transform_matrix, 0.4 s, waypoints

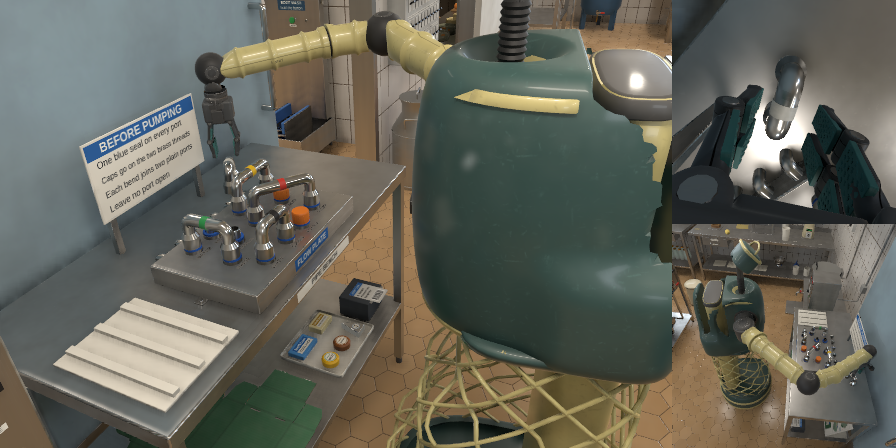R 817 -429 116, -1 0 -100, -93 -36 1, 50. Base. Camera 51 925 750, 27 -81 -51, -96 -28 -6
matrix: 0.362 -0.932 -0.006 0.817 -0.932 -0.362 -0.004 -0.429 0.002 0.007 -1.000 0.116; gripper: 0.050
base: 0.000 0.000 0.000

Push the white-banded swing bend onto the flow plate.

matrix: 0.370 -0.929 -0.006 0.816 -0.929 -0.370 -0.004 -0.428 0.001 0.007 -1.000 0.067
